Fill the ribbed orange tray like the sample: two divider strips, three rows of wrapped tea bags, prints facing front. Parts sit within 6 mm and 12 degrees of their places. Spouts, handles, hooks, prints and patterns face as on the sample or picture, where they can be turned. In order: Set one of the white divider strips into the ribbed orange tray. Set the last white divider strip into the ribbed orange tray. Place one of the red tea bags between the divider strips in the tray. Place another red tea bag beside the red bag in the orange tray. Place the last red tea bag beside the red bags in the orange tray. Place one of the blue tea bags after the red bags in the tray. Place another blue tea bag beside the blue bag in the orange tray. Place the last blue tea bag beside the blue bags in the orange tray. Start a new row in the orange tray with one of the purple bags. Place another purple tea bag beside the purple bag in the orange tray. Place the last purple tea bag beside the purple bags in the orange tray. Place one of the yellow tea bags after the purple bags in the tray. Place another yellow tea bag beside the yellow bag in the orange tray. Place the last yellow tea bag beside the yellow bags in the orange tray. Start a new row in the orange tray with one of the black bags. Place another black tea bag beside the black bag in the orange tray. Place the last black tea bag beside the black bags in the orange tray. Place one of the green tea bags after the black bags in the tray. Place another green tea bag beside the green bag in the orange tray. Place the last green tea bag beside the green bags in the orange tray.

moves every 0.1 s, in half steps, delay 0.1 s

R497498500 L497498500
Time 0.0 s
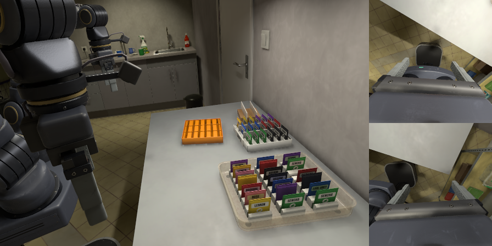C524 R462552312500600500546500411110e390485342 L430548447500600500546500411110e355485472

R497492500 L497494500
R497478500e500482500 L496480502e500482500
R496462502e499464501 L496462502e499464501
R496450502e499454501 L496450502e500454500
R496448502e499456499 L496450502e500456500
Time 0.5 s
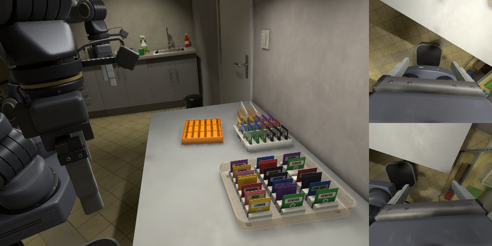C524 R462545312500600500546500411110e390479342 L429540447500600500546500411110e355479472

R499450501e499458499 L499452501e500458500
R497462500e500460500 L499462501e500460500
R497478500e501466501 L497478500e500466500
hold
hold
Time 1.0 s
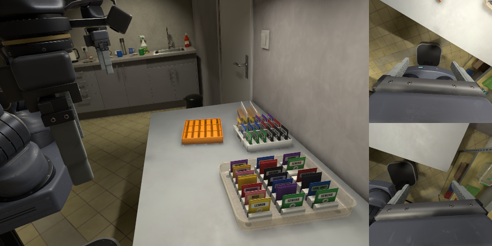C524 R462537312500600500546500411110e390470342 L429533447500600500546500411110e355470472

L497498503
hold
hold
B501499503
B503497510
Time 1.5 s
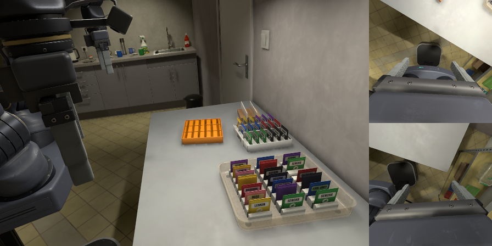C524 R462537312500600500546500411110e390470342 L429533447500600500546500411110e355470472

B506495520
B510493530
B513490540
B515488549
B518486557
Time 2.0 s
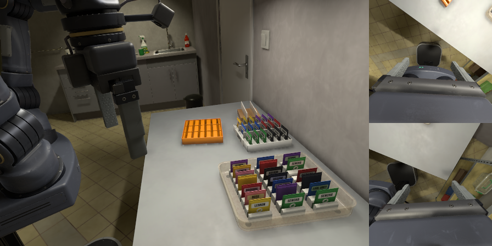C524 R480537327500600500557500418110e405470347 L430533456500600500557500418110e354470472

B520485562
B523484571
B524483575
B526482579
B526481581
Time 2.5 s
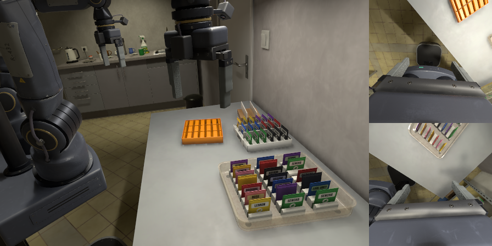C524 R511537363500600500577500436110e433470364 L429533476500600500577500436110e351470470

B526481580
B526481581
B525482579
B524483576
B523484570
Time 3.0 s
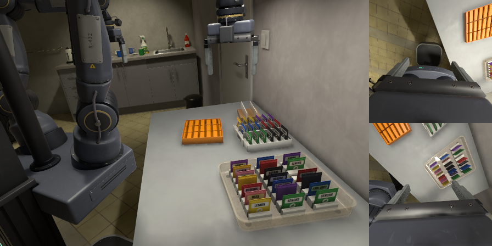C524 R532537413500600500592500461110e458470390 L421533496500600500592500461110e348470468

B521484565
B518486559
B516488551
B514490543
B511491534
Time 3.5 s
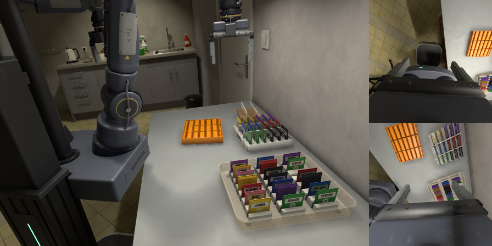C524 R538537450500600500598500481110e470470412 L412533508500600500598500481110e346470465

B507494524
B504497513
hold
hold
hold
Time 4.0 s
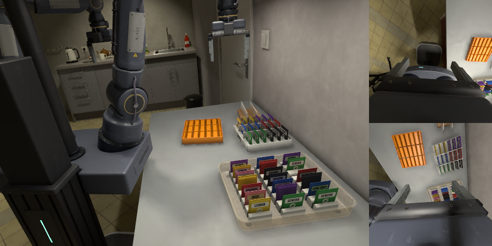C524 R538537459500600500599500486110e472470418 L410533511500600500599500486110e346470465

hold
R506520520500500500460
R517542540500498500460
R525560559500498500460
R529570566500498500460
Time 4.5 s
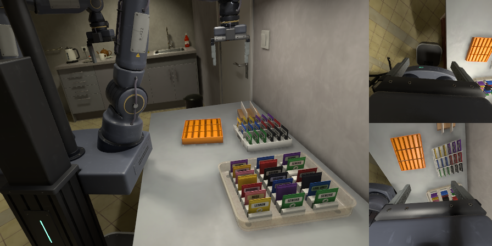C524 R542545467500600500599500487091e479472423 L410533511500600500599500486110e346470465

R529574568501498499460
R529574571501498499460
R529572571501498499460
R531572570501498499461
R529572568501498499500
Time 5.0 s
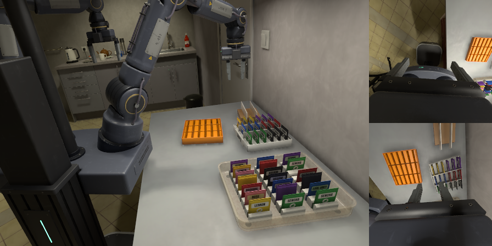C524 R551565486500600500599500488028e494481438 L410533511500600500599500486110e346470465

R529574571
R529574571501498499500
R531574570500496500500
R532574571
R531574573501498499500
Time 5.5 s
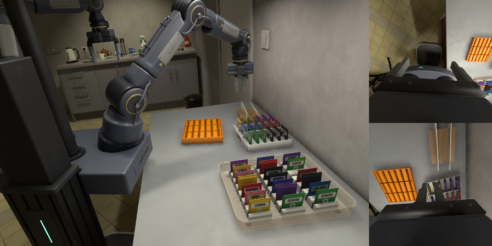C524 R560586505499600499600501491018e507499455 L410533511500600500599500486110e346470465

R529572571501498499500
R529570568501498499500
R526560557501498499500
R518544542
R509522522
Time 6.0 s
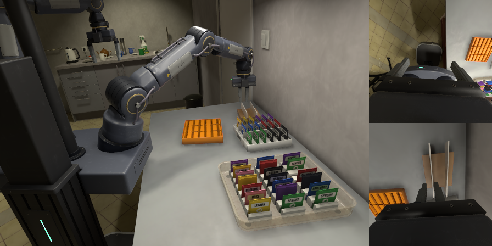C524 R568604522499600500600501492018e514522470 L410533511500600500599500486110e346470465

hold
hold
R499496499
hold
hold
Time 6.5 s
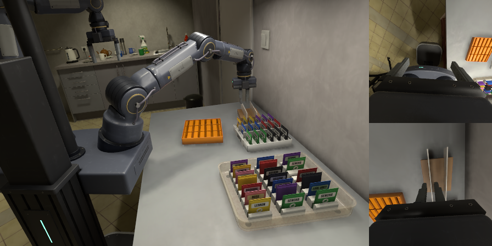C524 R568605523500600500600500492018e514524471 L410533511500600500599500486110e346470465

hold
hold
R497496497
R496494496
hold
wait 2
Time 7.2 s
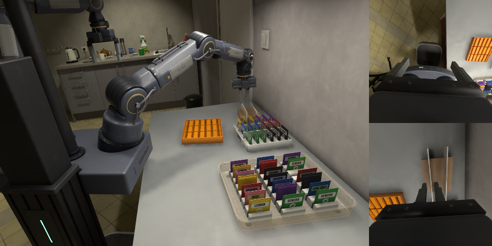C524 R568604523500600500600500492018e514523470 L410533511500600500599500486110e346470465

R499528499
R500554500500498500496
R499554499
R499532499
R497514497
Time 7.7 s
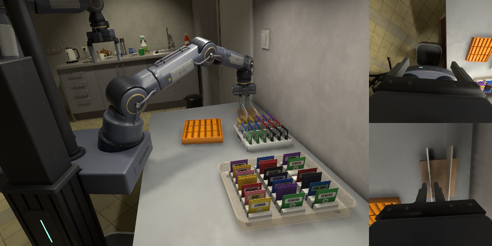C524 R568614523500600500600500493014e515529472 L410533511500600500599500486110e346470465

hold
hold
R499496499500500500486
hold
hold
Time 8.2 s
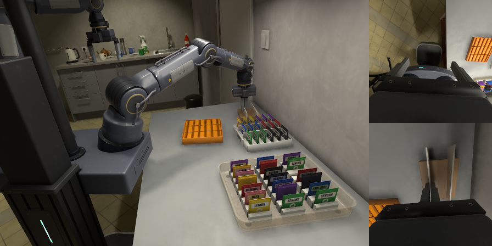C524 R568615523500600500600500493001e515529472 L410533511500600500599500486110e346470465

hold
hold
hold
R499466499
R497434497
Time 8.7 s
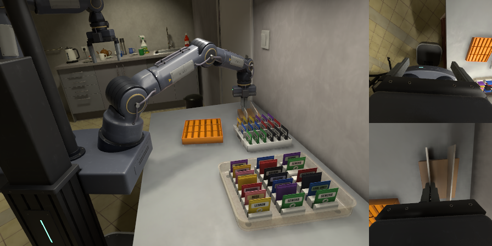C524 R568613523500600500600500493001e515528471 L410533511500600500599500486110e346470465

R491408495501504499500
R484408488500510500500
R471430478500522500500
R456466468500534500500
R449488461500538500500
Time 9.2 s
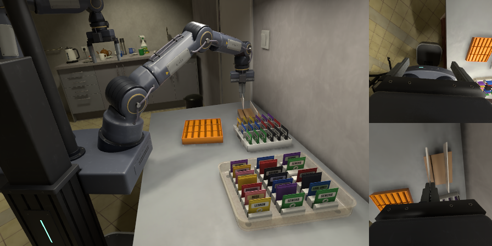C524 R563595519500600500597500478001e510510466 L410533511500600500599500486110e346470465

R449494461500538500500
R449498461499538501500
R451498462499538501500
R451498462500536500500
R449496461500538500500
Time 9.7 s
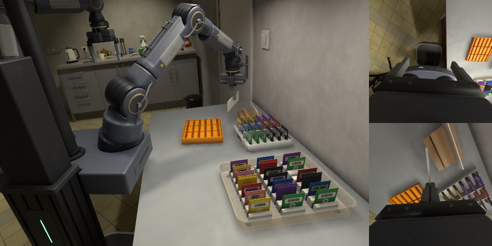C524 R550594509500600500584500445001e503496459 L410533511500600500599500486110e346470465

R451496462500538500500
R452498463500538500500
R451498462500536500500
R451498462499536501500
R451498462499538501500
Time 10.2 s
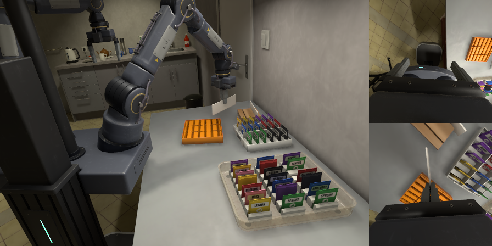C524 R537594499500600500560500420001e495487453 L410533511500600500599500486110e346470465

R449498461500538500500
R449496461500538500500
R451496462500538500500
R451498462500538500500
R451498462500538500500
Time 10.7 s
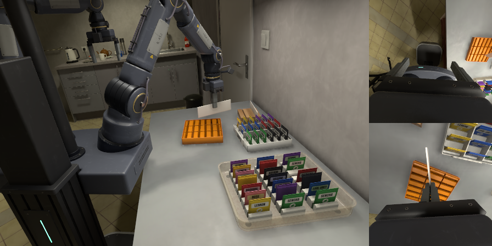C524 R524594489500600500528500404001e488480446 L410533511500600500599500486110e346470465

R451498462500538500500
R451502462500536500500
R451518462499536501500
R455536466499534501500
R472550480500520500500e513512521
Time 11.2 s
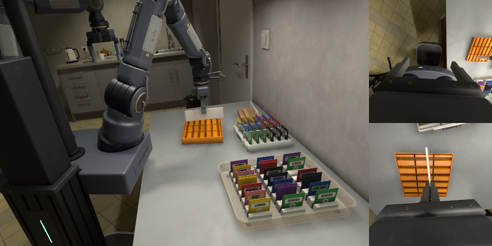C524 R511598480500600499494499400001e484476442 L410533511500600500599500486110e346470465

R487554491500508500500
R498534496
R499510499
hold
hold
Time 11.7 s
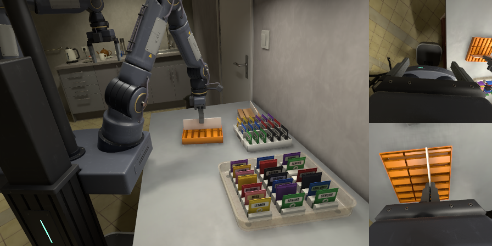C524 R510606479500600499491499400001e487479447 L410533511500600500599500486110e346470465

hold
R496502499
R494506500
R496508499
R499508499
R499510499
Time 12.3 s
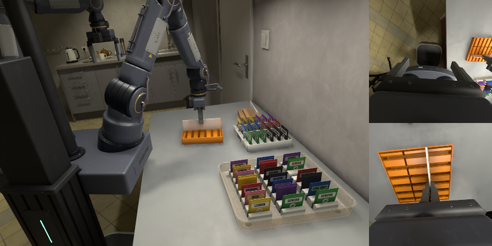C524 R509608479500600499491499400001e488480449 L410533511500600500599500486110e346470465

R499510499501500499500
R499510499
R497510497
R497510497503500500500
R499508499
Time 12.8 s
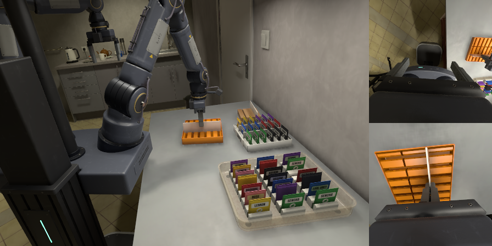C524 R509611479500600500491500400001e489482451 L410533511500600500599500486110e346470465

R499508499506500500500
R497510497
R498510496504500498500
R499508499
R499508499
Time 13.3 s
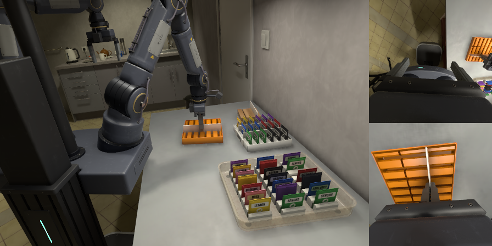C524 R509614479501600504491504401001e491483451 L410533511500600500599500486110e346470465

R499510499
R499510499501500501500
R499506499
R499498499500500500500
hold
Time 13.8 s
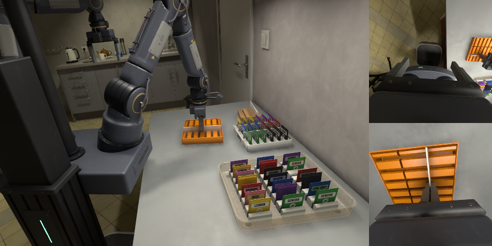C524 R509615479500600505491505401001e492484452 L410533511500600500599500486110e346470465

hold
hold
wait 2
R497498500500500500516
hold
hold
